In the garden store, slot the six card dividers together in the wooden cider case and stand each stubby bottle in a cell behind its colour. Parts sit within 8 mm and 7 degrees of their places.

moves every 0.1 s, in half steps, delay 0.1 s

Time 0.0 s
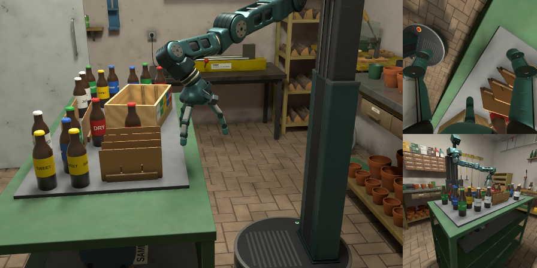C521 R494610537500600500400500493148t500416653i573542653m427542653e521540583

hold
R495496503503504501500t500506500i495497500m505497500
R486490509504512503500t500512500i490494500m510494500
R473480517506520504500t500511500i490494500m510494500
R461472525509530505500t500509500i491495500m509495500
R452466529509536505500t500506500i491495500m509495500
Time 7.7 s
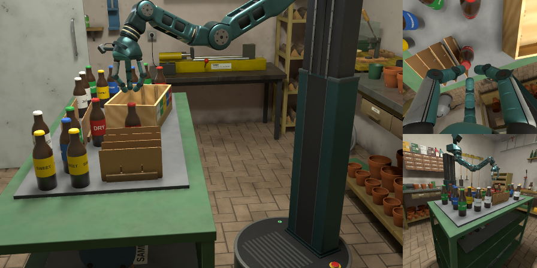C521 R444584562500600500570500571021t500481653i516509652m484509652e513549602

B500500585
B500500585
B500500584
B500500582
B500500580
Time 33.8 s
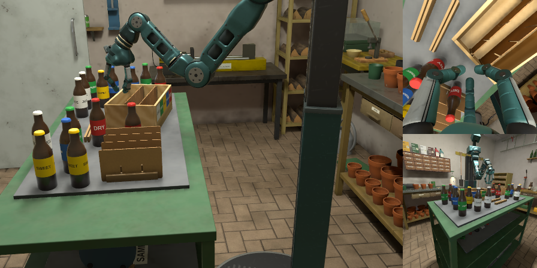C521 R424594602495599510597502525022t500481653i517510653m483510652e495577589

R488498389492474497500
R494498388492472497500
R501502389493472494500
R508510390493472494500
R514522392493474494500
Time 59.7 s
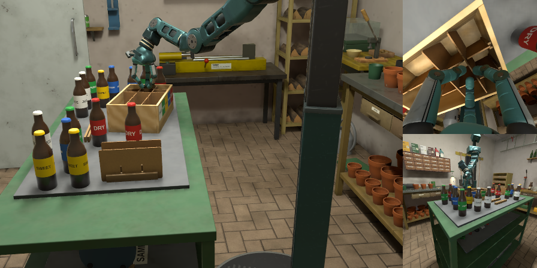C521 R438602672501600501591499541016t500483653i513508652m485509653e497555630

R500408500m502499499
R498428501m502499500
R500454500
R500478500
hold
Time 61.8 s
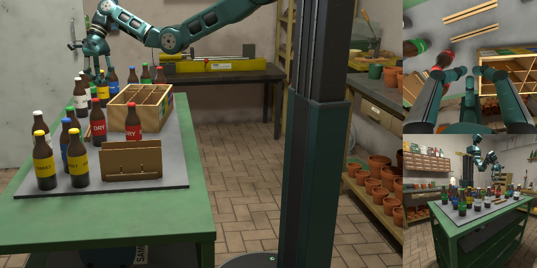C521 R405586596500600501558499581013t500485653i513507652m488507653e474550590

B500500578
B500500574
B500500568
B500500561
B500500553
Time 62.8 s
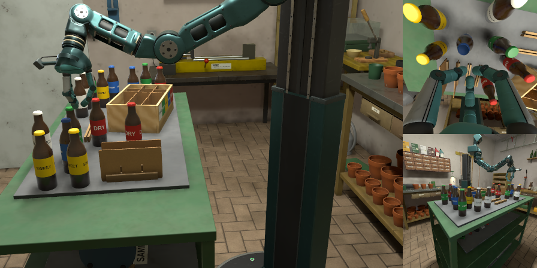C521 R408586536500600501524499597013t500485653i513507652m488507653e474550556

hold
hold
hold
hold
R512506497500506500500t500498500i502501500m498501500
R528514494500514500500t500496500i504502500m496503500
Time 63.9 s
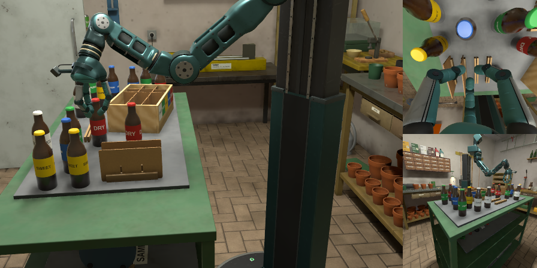C521 R422594533500600501551499586021t500481653i516509652m483510653e491571553

R575542485497538499500
R575542485499538498500
R570538485500536500500
R554530488500528500500
R536520492500518500500
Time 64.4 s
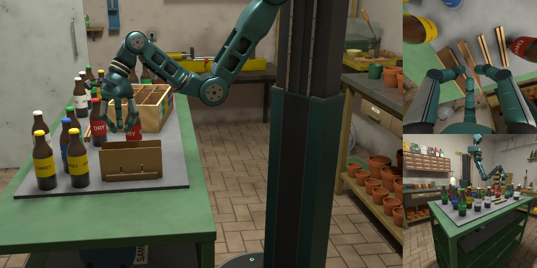C521 R441605529500600500577500564022t500481653i516509652m483510653e510584552

R516510497500510500500
R504504500
hold
hold
R502516499501498497500
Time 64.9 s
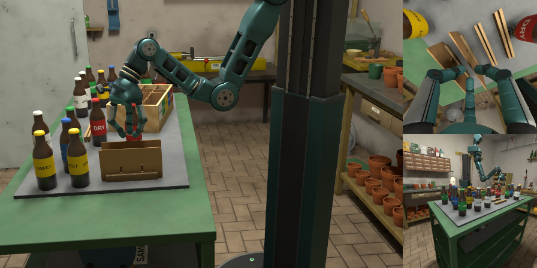C521 R445607529500600500581501559022t500481653i516509652m483510653e513585552

R502530499
R502538499
R500534500t500503500i498499500m503498500
R500524500t500506500i496498500m505497500
R500510500i496498500
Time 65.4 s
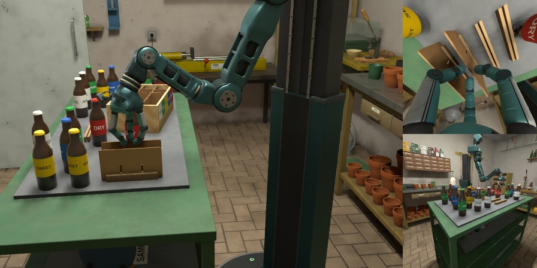C521 R445614529501600500580499560019t500482653i516509652m485509653e516587552

Rt500506500i496497500m505497500
Rt500505500i496497500m505497500
Rt500505500i495497500m505497500
Rt500506500i495497500m505497500
Rt500502499i498499499m503499499
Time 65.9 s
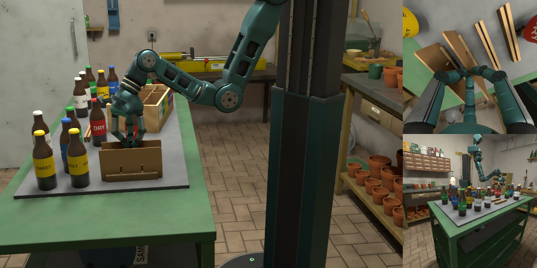C521 R445615529501600500580499560005t500490653i511506653m491505653e516587552

Rt500512493i485491490m515491490
R500500500t500521485i472484477m527484477
R500486500t500527480i465480468m533481468
R500470500m532482470
R498450501t500525482i467481470
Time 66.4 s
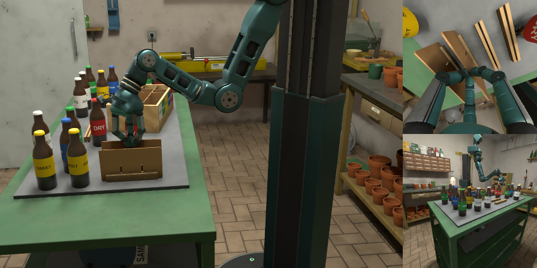C521 R445613529501600500580499560000t500494651i509505652m494503651e515586552

R499434503m532482470
R495414509
R490400516500502500500
R483398530500504500500
R476402544500506500500
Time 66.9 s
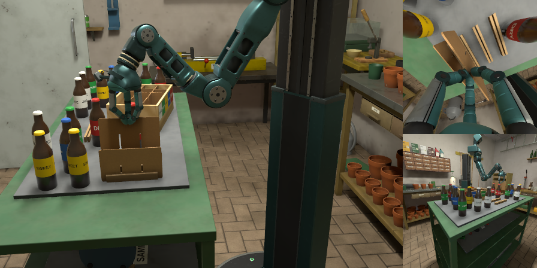C521 R443592531500600500581500559000t500494651i509505652m494503651e502579551

R469414561499506503500
R464426574498508505500
R464442588498508505500
R464456594499508503500
R465470600500508500500
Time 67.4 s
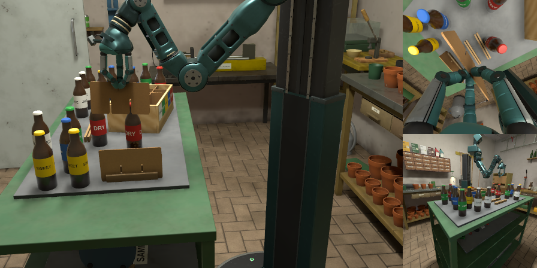C521 R435572550496600499584504554000t500494651i509505652m494503651e488569561

R468480606502508499500
R471488608503506496500
R477494608502504495500
R485496609502504495500t500524483i466481469
R488498612501504497500
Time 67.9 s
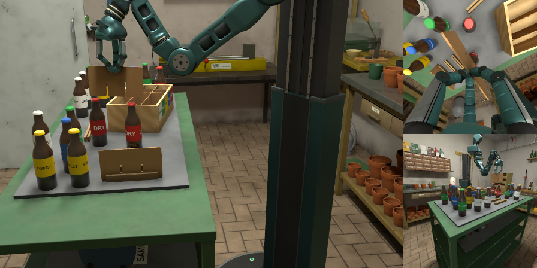C521 R427568578500600500587500549000t500494651i509505652m494503651e484561578

R494498611500504500500
R501498610500504500500
R505498610503504501500
R510500610503504501500
R516504610500504500500
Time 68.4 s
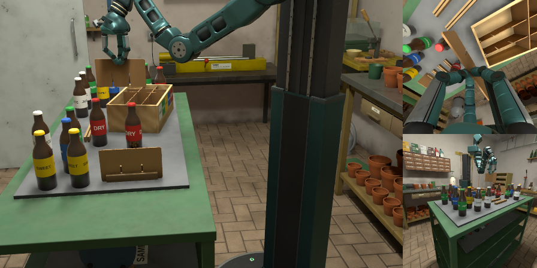C521 R426568607501600500589499546000t500494651i509505652m494503651e485554594

R520508608500504500500
R525518605501504502500
R529530599501504502500
R528548584500504500500
R522560565i466482469
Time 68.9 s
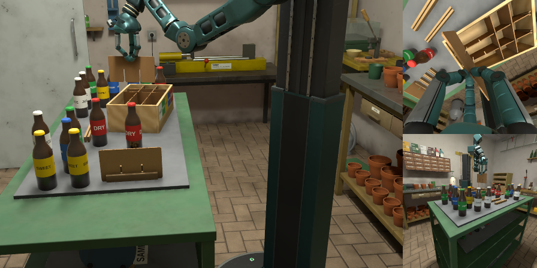C521 R432573635500600500591500542000t500494651i509505652m494503651e492551608

R513556538503502501500i465482469
R505542515t501524483i465482469
R501522502t501524483i465482469
Rt501524483i465482469
Rt501524483i465482469
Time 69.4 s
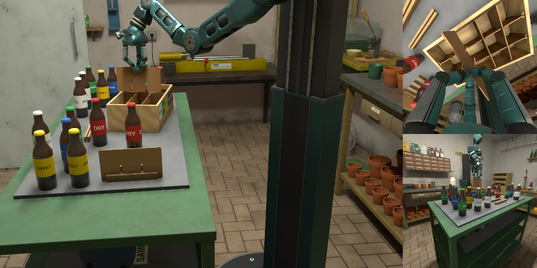C521 R435584642500600500591500541000t500494651i509505652m494503651e495554609

Rt501524483i465482469
R500500500499500498500t501524483i465482468
R498506501500500491500t501524483i465482468
R496512502502500486500t501524484i465482469
R496516500501500488500t501524484i465482469
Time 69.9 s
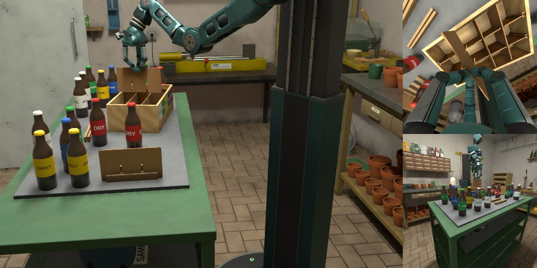C521 R435585642504600501591496541000t500494651i509505652m494503651e493551609

R496516500t501524483i465482468
R497512499t501524483i465482468
R497510499t501524483i465482468
R500510500502500504500t501524483i465482468
R502512499501500506500t501524483i465482468
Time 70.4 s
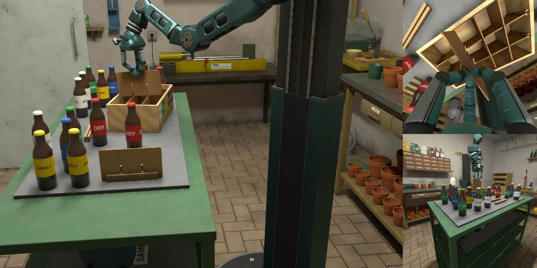C521 R434588642508600501591493541000t500494651i509505652m494503651e493552608

R506514499500500509500t501524483i465482468
R508514498502500508500t501524483i465482468
R506520499500500504500t501524483i465482468
R504526500t501524483i465482468
R503538501t501524483i465482468
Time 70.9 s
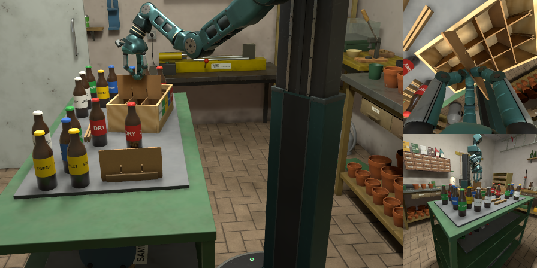C521 R435592642502600501591498541000t500494651i509505652m494503651e496557607

R500546500500500500500t500525482i467481471
R500540500
R502532499
R503528501
R502530499
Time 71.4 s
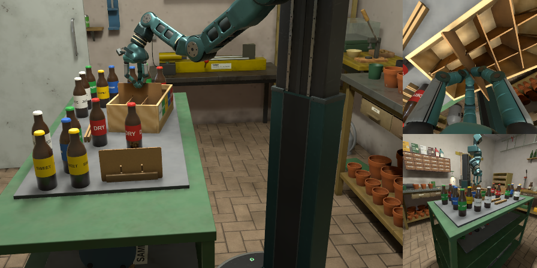C521 R435601642502600501591498541000t500494651i509505652m494503651e498559606

R500538500
R500546500
R502546499
R503542501
R502532499
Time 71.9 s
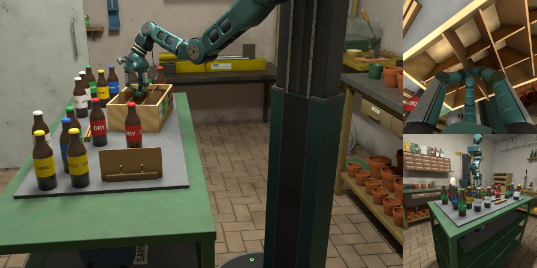C521 R435610642502600501591498541000t500494651i509505652m494503651e499561605

R502522499
R500512500
hold
hold
Rt500520487i474485479m525485479
R500502500t500507496i490494494m509495494
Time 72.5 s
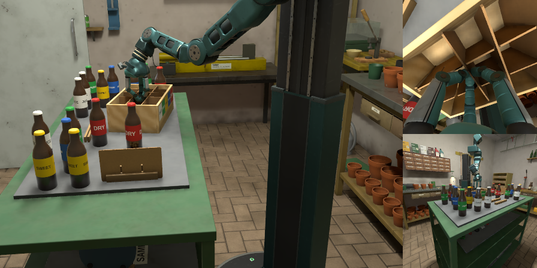C521 R435613642501600501591498541000t500493651i510506652m494504652e499562605

Rt500499500i500500501m499500500
Rt500499500i501500500
Rt500499500i501501500m499501500
Rt500498499i501501499m499501499
Rt500497499i502501499m498501499
Rm498501500
R501498502t500498501
R501484502i499500500m498501501
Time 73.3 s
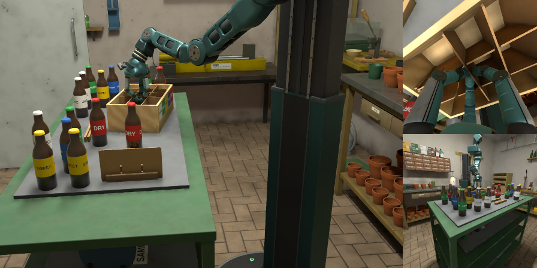C521 R435614642502600501591498541007t500489650i513507652m492505651e499561605

R501466497t500496500i502501500m493504501
R501438488t500494501i503502501m492505501
R503420472502500499500t500494501i504502501
R504420443t500496501m497502501
R506436413504502498500
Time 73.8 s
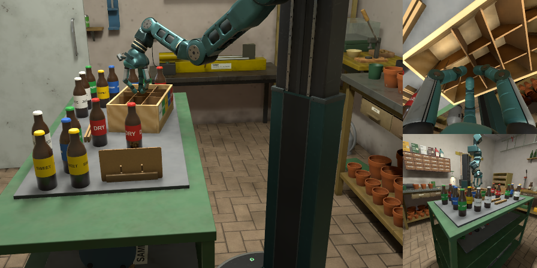C521 R435600639502600502591497541019t500483652i516509652m484509652e498563602

R508456395504502500500t500499500
R509470388504500500500t500499500
R510482385504500498500
R510490385505498497500
R510496385
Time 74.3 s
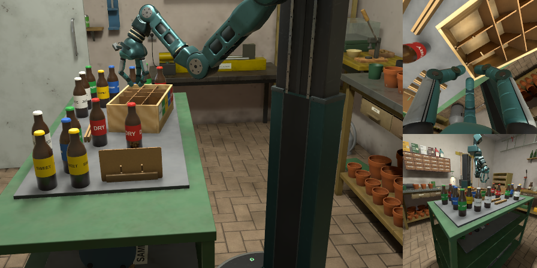C521 R438590611502600507591496540021t500481652i516509652m483510653e499573586

R509498383504496498500
R508498384504494498500
R508496384504494500500
R508496386504494500500
R510496385504492500500
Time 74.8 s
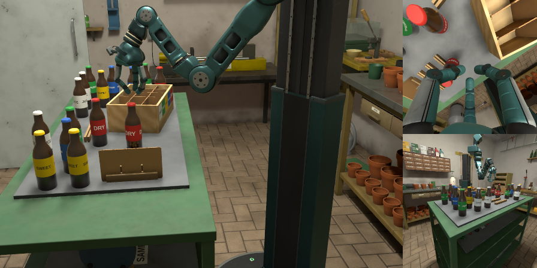C521 R440589580501599512590494544022t500481652i516509652m483510653e501578569

R510496385504490500500
R510498385506490499500
R510500385506490499500
R510502385504490500500
R508506386503492501500
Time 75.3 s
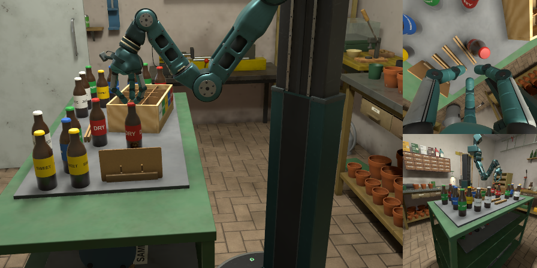C521 R443589550500598517585491551022t500481652i516509652m483510653e502580553

R509512388504492500500
R508522390504492500500
R508536395504492500500
R507556411503494501500
R507568430501494502500
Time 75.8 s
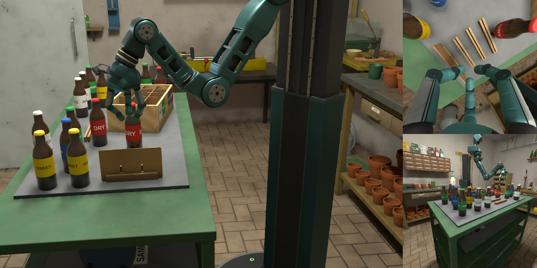C521 R446595521499598522581488557022t500481652i516509652m483510653e507580539

R505560463
R502544486
R501522497500500500500
R500508500
hold
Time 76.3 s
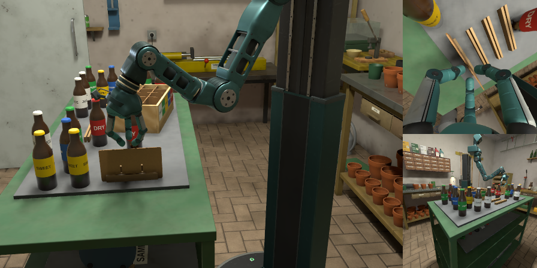C521 R447607514498597523580488558022t500481652i516509652m483510653e511582539

hold
R500514500
R500528500
R503536501
R500534500t500502500i498499500m503499500
